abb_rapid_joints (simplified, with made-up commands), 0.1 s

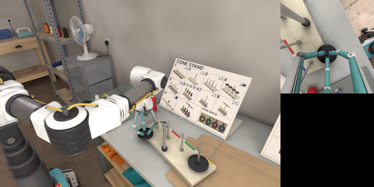R joints 89 79 -86 91 -91 89 77, 494 -466 40, -1 0 -100, -43 90 0, 14, tips 0 -14 198, 11 6 198, -11 7 198. Torso joints 286. Base. Camera 73 -961 630, 55 67 -50, 75 -66 -6
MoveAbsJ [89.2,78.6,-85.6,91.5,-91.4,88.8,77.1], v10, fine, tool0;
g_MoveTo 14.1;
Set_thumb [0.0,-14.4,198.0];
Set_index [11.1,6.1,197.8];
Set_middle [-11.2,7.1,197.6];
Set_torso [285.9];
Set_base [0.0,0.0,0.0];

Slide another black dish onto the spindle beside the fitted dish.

MoveAbsJ [89.3,78.6,-85.5,91.5,-91.3,89.0,77.1], v10, fine, tool0;
g_MoveTo 0.0;
Set_thumb [0.0,2.7,192.1];
Set_index [-9.2,-5.2,189.4];
Set_middle [8.6,-5.0,189.4];
Set_base [0.1,0.0,0.0];
